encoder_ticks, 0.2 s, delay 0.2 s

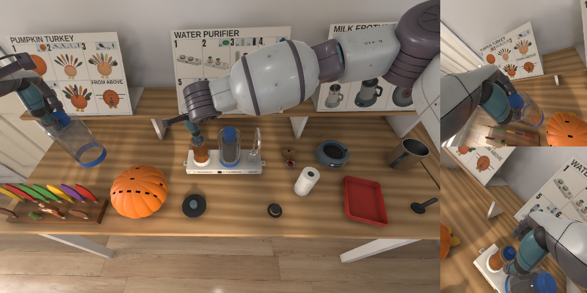R joints 131 22 -110 102 61 -68 88, 765 67 213, 0 0 -100, 100 2 0, 72, tips 22 12 153, 30 104 155, 6 104 155. L joints 149 66 -110 102 78 -70 48, 763 414 404, 1 0 -100, -99 -17 -1, 37, tips 21 -29 153, 30 -88 155, 5 -85 154. Torso joints 451. Camera 272 104 741, 60 -15 -79, -30 -95 -4
3534,2301,796,3212,2747,1277,3055,72,22,12,153,30,104,155,6,104,155,3739,2801,795,3213,2932,1247,2593,37,21,-29,153,30,-88,155,5,-85,154,451

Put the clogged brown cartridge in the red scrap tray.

3522,2301,793,3208,2735,1282,3058,72,22,12,153,30,105,155,6,104,155,3739,2800,796,3211,2934,1247,2589,22,24,-58,144,29,-65,148,6,-78,152,451
